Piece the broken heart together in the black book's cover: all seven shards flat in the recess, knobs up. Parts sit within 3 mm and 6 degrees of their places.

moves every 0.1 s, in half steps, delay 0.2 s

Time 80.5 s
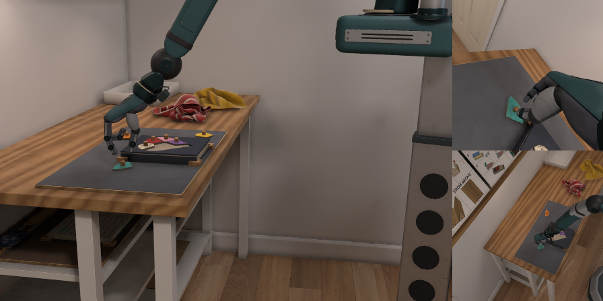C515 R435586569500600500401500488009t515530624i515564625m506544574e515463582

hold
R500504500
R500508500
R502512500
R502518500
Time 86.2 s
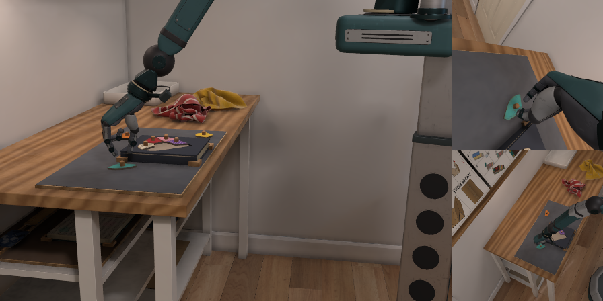C515 R435586569503599511404506474010t515529624i515564626m506544574e515463581

R500502500
hold
hold
hold
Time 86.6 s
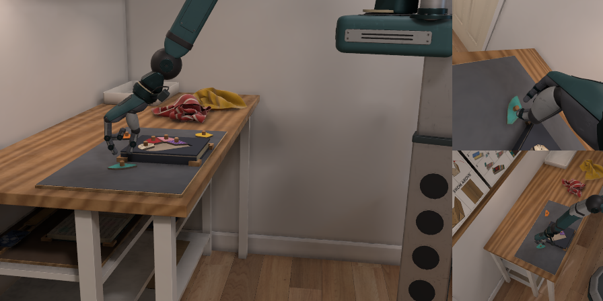C515 R435586569500600500401500489010t515529624i515564626m506544574e515463582

R500504500
R500508500
R500514498
R499518496
R498520498
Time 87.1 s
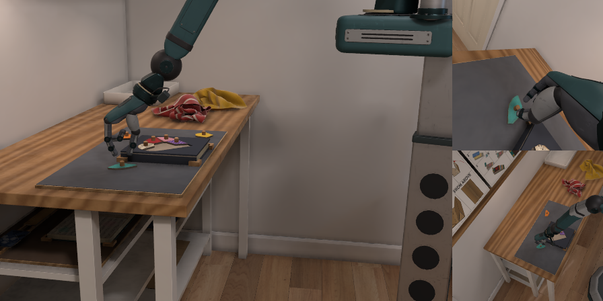C515 R435587569500600500401500488010t515529624i515564626m506544574e515463582

R500518500t500505500i500494500
R500514500
R500508500t500505500i500494500
Rt500501499i500497499
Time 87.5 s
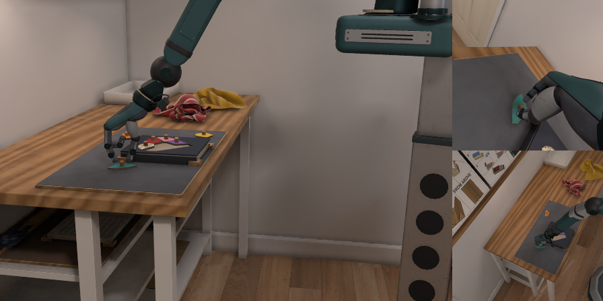C515 R435592569500600500401500488007t515531625i515561626m506544574e514468582

R502502500t501504499i501495499m500499499
Rm500500497
R500502500
Rm500500497
Rt500504499m500500497
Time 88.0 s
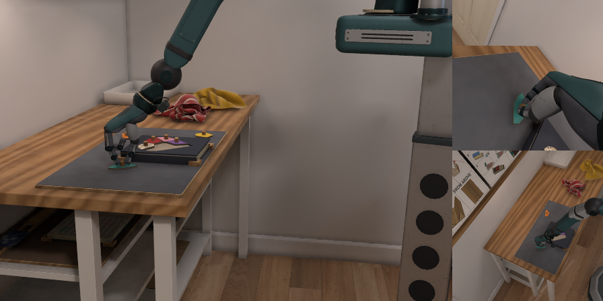C515 R435593568500600500401500488002t515534624i516557626m506544571e514468582

R500500500
R500492500
R502480500
R507466507
R513456515500502500500
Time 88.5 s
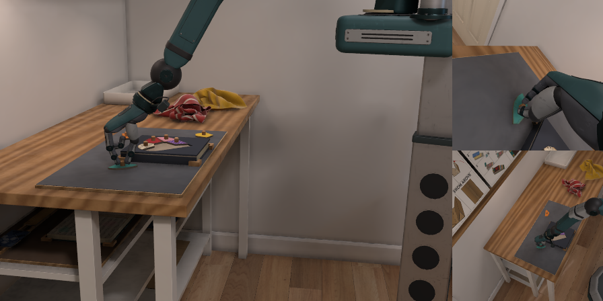C515 R435592568500600500401500488002t515534624i516557626m506544569e514468582

R530466532500504500500
R549480552500508500500
R566492570500512500500
R573498575500512500500
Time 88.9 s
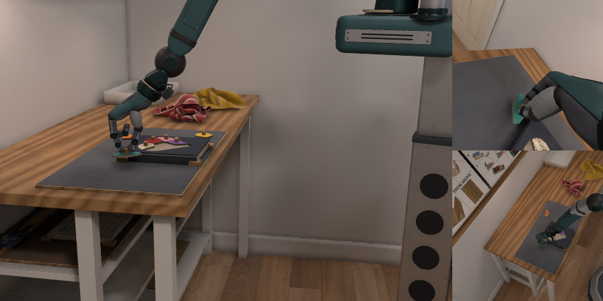C515 R440584573500600500400500490002t515534624i516557626m506544569e516456585

R563502565500510500500
R545504550500508498500
R525504527500506498500
R512508513
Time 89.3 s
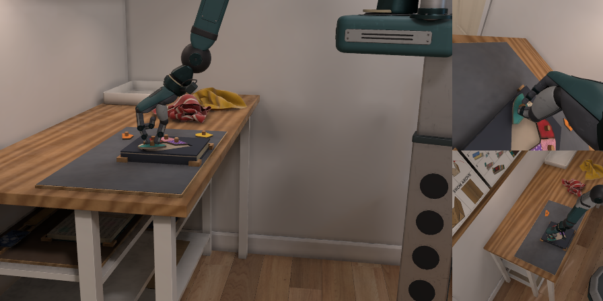C515 R453584586499600500400499498002t515534624i516557626m506544569e517451591

R503510505
R500512502
R498508502
R496504499
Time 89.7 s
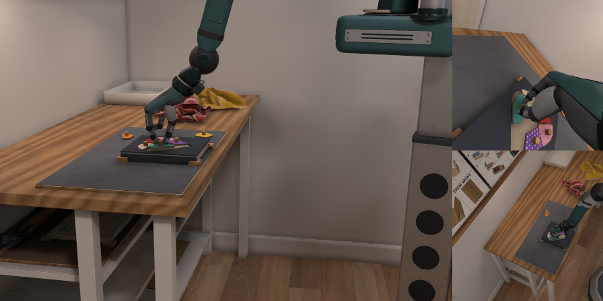C515 R456585590500600500400500501002t515534624i516557626m506544569e517451593

R495500495
R493500493
R492500490498500500500
R490500490
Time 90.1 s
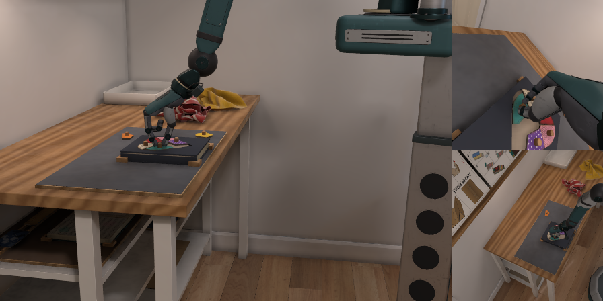C515 R455586590500600500400500501002t515534624i516557626m506544569e517452593

hold
R496502497
hold
R500502500
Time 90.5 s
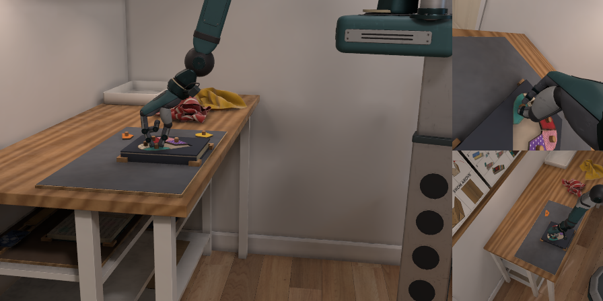C515 R454586588500600499400500501002t515534624i516557626m506544569e517453592

R500502500
hold
Rt502503499
hold
Rt501503499i500498499
Rt500501500i500499500
Rt500499500i500501500
Rt500497500i500503500
Rt500495500i500505500
hold
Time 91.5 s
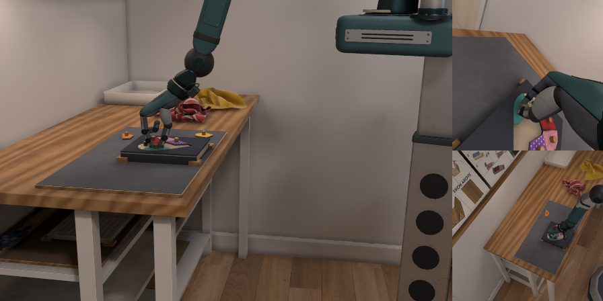C515 R453587588500600499400500501003t515533624i516558626m506544569e517453592

Rt500499500i499505500m500500502
Rm500499503
R500498500m500499504
R500490502
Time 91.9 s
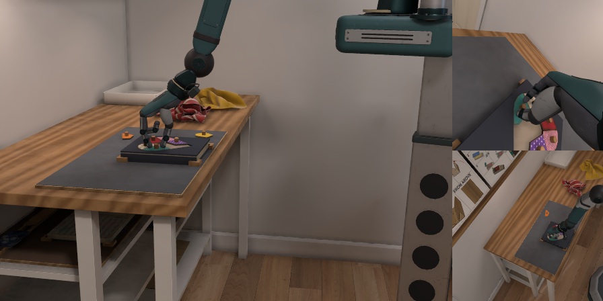C515 R453587588500600499400500501009t515529624i516563626m506544570e517453592

R497480506m500500502
R489474522500504500500
R477472542500508500500
R464482570500514500500m500500501
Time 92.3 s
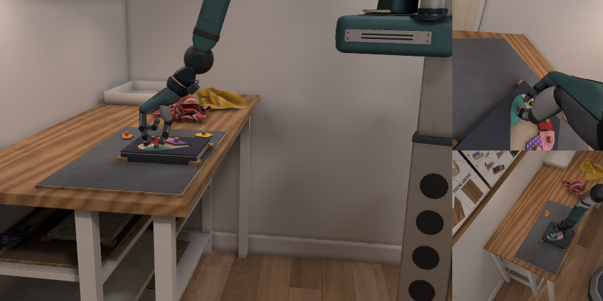C515 R453584589500600499400500501009t515530624i515564626m506543573e517451592

R453494597500518500500
R446500612500518500500
R440498619502518500500
R442498621502518500500
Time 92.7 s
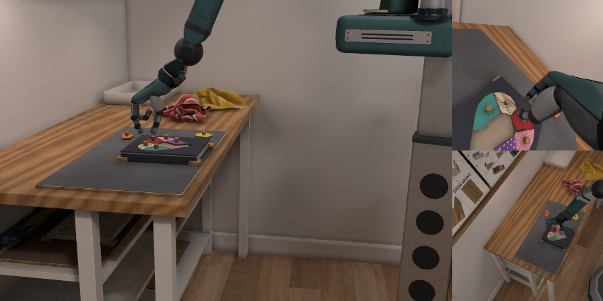C515 R444581605500600499401500512009t515530624i515564626m506543574e518451599

R442500619502518500500
R445500614502516500500
R449504604502514502500
R462514580502510502500
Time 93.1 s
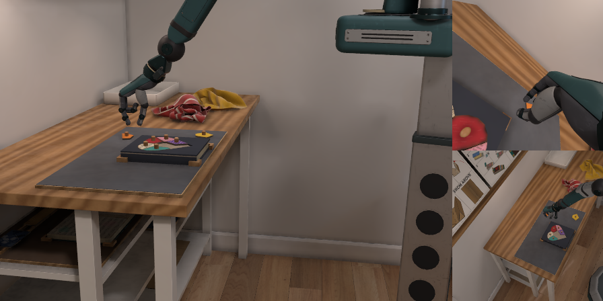C515 R431581630501600500403501525009t515530624i515564626m506543574e517461611

R475524554502506500500
R488524530
R496518511
R500510502
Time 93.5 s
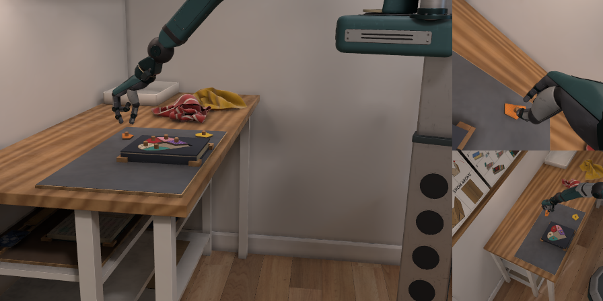C515 R424585646501600500405501531009t515530624i515564626m506543574e517476619

hold
R500502500
hold
hold
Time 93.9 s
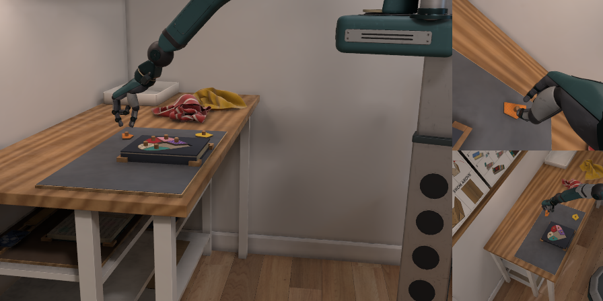C515 R424587646500600500405500531009t515530624i515564626m506543574e517478619

hold
R500502500
R500506500
R500514500
R500520500
R500520500
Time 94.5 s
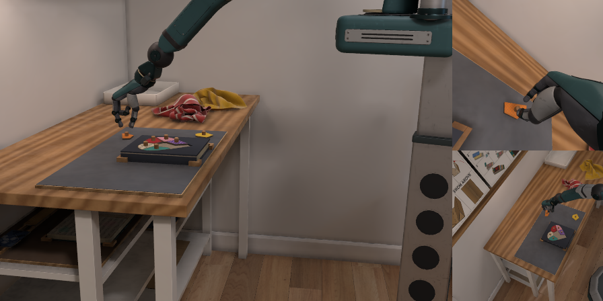C515 R424587646500600500405500531009t515530624i515564626m506543574e517480619

R500518500t500504500i500494500
R502516500
R500510500t500504500i501494500
Rt500504500
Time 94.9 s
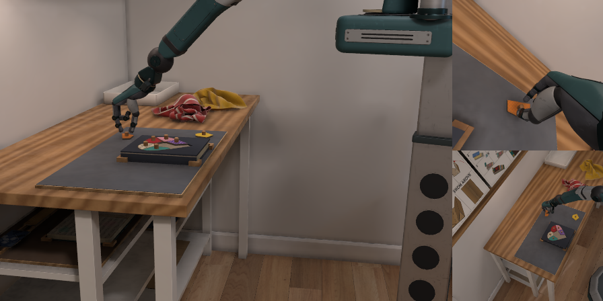C515 R424591646500600500405500531008t515531624i515564626m506543574e517483619

Rt500502500i501496499
Rt500503499i500495498m500500498
Rt500504499i500494498m500500497
Rm500500497
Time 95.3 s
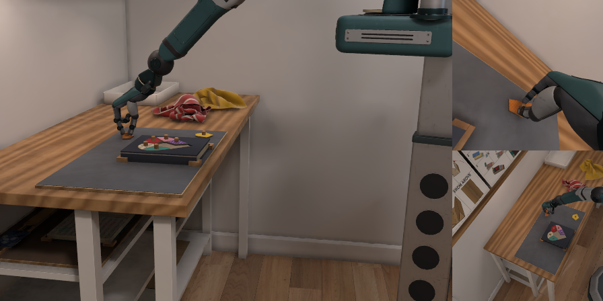C515 R424593646500600500405500531002t515534625i516558626m506543574e517484619

R502492500m500500497
R502482500m500500497
R503476496505490495500
R508474491511478486500
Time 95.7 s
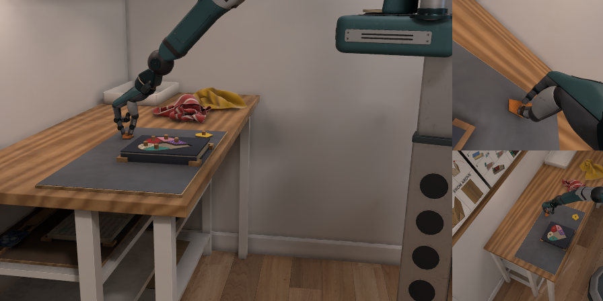C515 R424592646500600500405500531001t515534625i516557625m506543571e517482619

R513484484519458475500
R520494480525440466500
R528502473528426461500
R532502472528414459500
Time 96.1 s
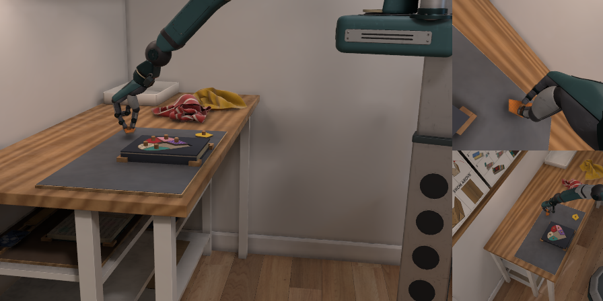C515 R426587645509599510401508515001t515534625i516557625m507543569e517479618

R534502470525408458500
R536502470520406459500
R538502473516404460500
R540502475509408463500
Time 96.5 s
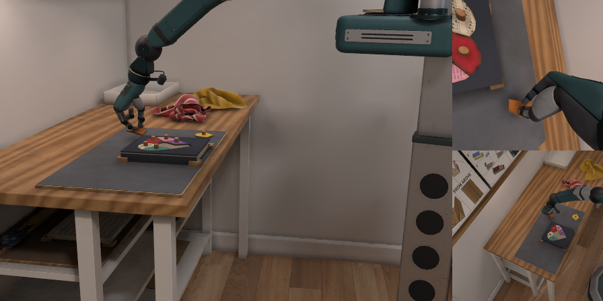C515 R434588639522587544422543454001t515534625i516557625m507543569e515482613

R534502480504422468500
R527504485501440476500
R518506491499462485500
R509506496500480492500
